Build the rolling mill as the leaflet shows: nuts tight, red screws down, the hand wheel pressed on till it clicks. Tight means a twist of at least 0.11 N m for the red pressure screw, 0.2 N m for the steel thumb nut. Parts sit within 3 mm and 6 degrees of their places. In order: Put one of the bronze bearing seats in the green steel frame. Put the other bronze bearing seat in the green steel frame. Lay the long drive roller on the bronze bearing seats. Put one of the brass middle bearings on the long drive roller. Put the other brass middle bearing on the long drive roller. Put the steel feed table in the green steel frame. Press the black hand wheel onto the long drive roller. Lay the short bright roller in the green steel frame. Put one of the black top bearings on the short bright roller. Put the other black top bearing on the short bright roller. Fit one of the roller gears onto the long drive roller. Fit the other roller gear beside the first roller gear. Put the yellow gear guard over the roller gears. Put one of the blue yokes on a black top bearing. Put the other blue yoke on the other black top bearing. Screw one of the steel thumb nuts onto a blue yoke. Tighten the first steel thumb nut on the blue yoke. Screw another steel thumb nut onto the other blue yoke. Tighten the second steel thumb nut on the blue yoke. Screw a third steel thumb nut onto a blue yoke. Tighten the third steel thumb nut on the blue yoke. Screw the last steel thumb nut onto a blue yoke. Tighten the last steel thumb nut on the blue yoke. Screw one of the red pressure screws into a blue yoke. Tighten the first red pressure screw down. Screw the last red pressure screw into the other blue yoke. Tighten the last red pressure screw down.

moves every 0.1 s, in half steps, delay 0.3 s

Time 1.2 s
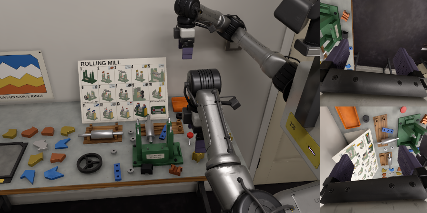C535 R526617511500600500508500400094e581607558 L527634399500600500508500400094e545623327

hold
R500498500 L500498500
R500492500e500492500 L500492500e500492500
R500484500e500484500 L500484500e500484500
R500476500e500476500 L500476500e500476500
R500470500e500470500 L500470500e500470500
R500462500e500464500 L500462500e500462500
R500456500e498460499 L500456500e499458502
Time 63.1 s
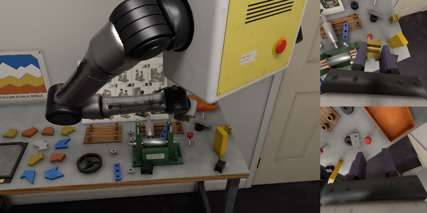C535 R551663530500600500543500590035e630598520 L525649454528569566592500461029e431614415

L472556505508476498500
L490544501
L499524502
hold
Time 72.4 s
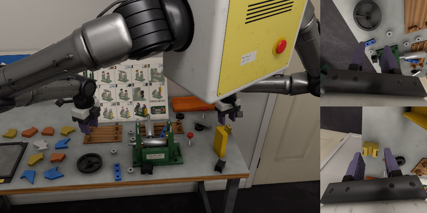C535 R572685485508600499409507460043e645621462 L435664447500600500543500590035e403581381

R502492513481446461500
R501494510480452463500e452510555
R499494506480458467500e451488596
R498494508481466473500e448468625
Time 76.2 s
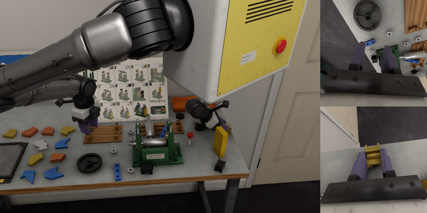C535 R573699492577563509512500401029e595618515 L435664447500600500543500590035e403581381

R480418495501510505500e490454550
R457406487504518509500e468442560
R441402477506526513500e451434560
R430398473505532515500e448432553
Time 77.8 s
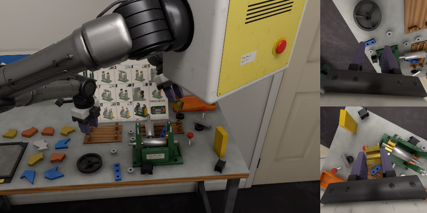C535 R513647469535580451421498439029e570599531 L435664447500600500543500590035e403581381

R384506456475554488500
R420534470483536490500
R461560487491518495500
R489560496
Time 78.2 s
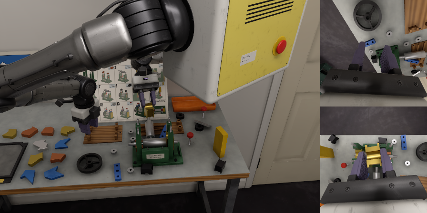C535 R486647459513568428402498480029e558607521 L435664447500600500543500590035e403581381

R496544500
R497524501
hold
hold
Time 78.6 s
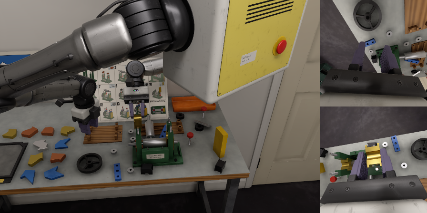C535 R479658456507563423400500492029e553614512 L435664447500600500543500590035e403581381

hold
R499506502
R499514502497502501500
R500524500
R500532500
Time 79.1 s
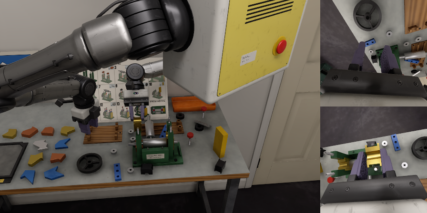C535 R478660456506564423400500492029e553615511 L435664447500600500543500590035e403581381

R500544500
R500554500
R500556500e489510480
R500552500
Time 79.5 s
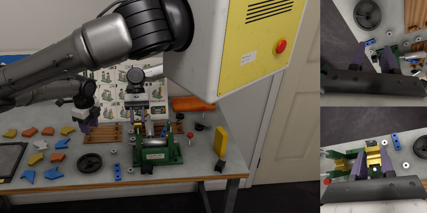C535 R478664456506563422400500493029e553617509 L435664447500600500543500590035e403581381

R499540502
R500526500
R499510502
hold
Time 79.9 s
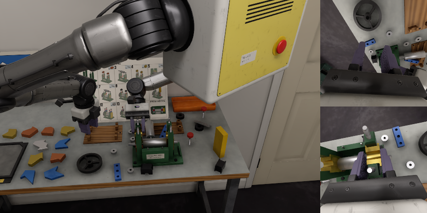C535 R478676456506563422400500493029e551619504 L435664447500600500543500590035e403581381

hold
R500502500500500500514
R500502500500500500506
hold
hold
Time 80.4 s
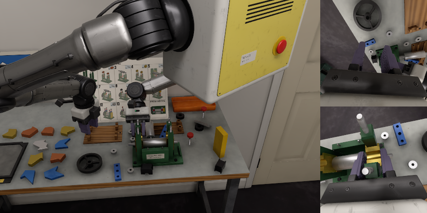C535 R478681456506563422400500492029e550620502 L435664447500600500543500590035e403581381

hold
hold
hold
hold
R499488513500500500540
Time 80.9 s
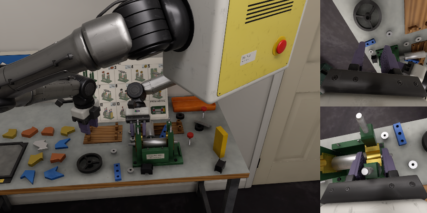C535 R478681456506563422400500492035e550620502 L435664447500600500543500590035e403581381

R498476531501500498540
R501462554503500499540
R514458564504504498540
R553480568513512494540
R591506562522518490540e600484563
